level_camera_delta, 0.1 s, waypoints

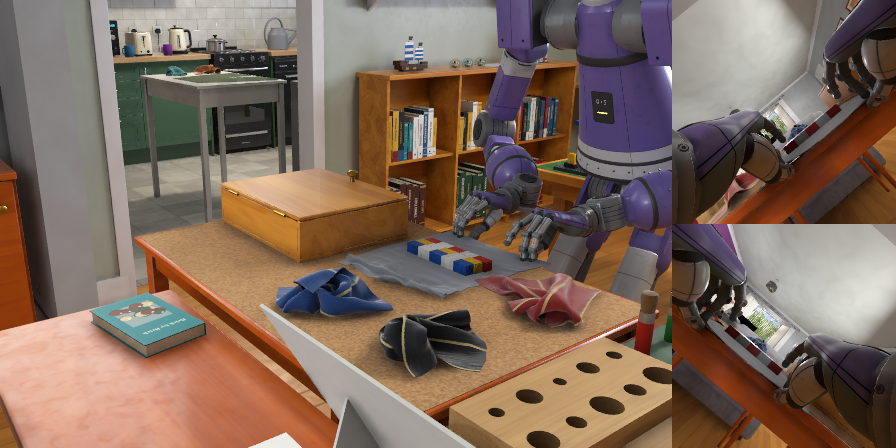R 277 452 1358, -61 67 -42, -47 -73 -49, 22, tips 15 35 125, 21 91 125, 4 53 125, -13 48 122. L 363 451 1232, -61 67 -42, 63 73 26, 21, tips 16 -36 125, 21 -93 126, 4 -52 127, -12 -49 122. Base. Camera 1239, 0 30 95, 100 1 0

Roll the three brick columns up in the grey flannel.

R500500500500500499491t500507500i500500500m500494500r500499500 L501502500501500499492t500491500i500500500m500502499r500501500 B500500500
